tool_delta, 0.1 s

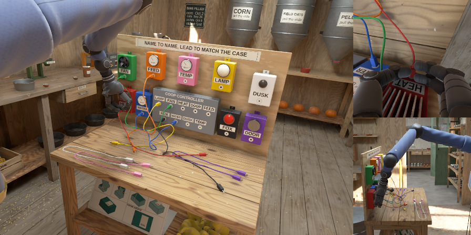R -256 451 1183, 32 93 17, -90 24 36, 5, tips 0 -13 159, 15 13 159, -15 15 160. Base. Camera 542, 3 37 93, 100 -8 0

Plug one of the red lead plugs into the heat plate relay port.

R499500500500500501527t500484500i500515500m500513499 B500500500
